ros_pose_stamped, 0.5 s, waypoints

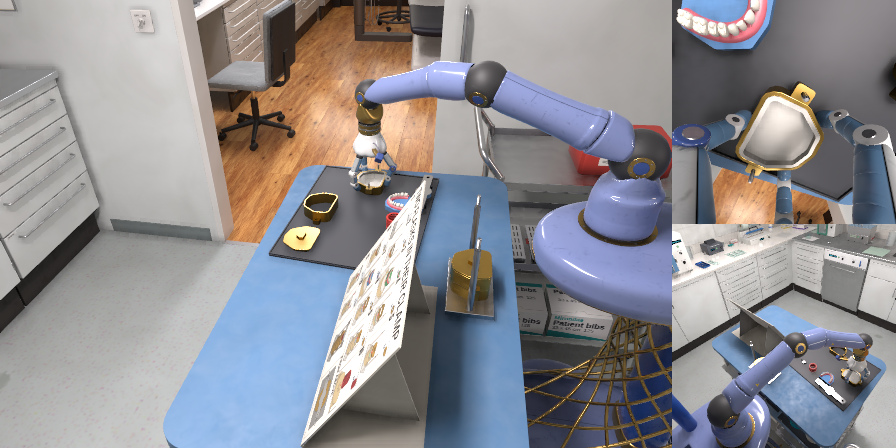R 645 -211 25, 0 -1 -100, 100 -9 0, 77, tips 0 -47 146, 40 23 146, -39 23 146. Base. Camera 437 1065 779, 19 -80 -57, -98 -21 -4
pose: {position: {x: 0.6452, y: -0.2108, z: 0.0250}, orientation: {x: 0.738, y: 0.675, z: -0.003, w: 0.002}}
gripper: {position: 0.0766}
thumb: {thumb_x: 0.0000, thumb_y: -0.0473, thumb_z: 0.1461}
index: {index_x: 0.0401, index_y: 0.0234, index_z: 0.1462}
middle: {middle_x: -0.0391, middle_y: 0.0226, middle_z: 0.1462}
base: {forward: 0.0000, left: 0.0000, turn_left: 0.000}

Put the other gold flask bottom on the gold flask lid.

pose: {position: {x: 0.6457, y: -0.2109, z: 0.0476}, orientation: {x: 0.738, y: 0.675, z: -0.003, w: 0.003}}
gripper: {position: 0.0616}
thumb: {thumb_x: 0.0000, thumb_y: -0.0193, thumb_z: 0.1392}
index: {index_x: 0.0060, index_y: 0.0036, index_z: 0.1334}
middle: {middle_x: -0.0057, middle_y: 0.0029, middle_z: 0.1336}
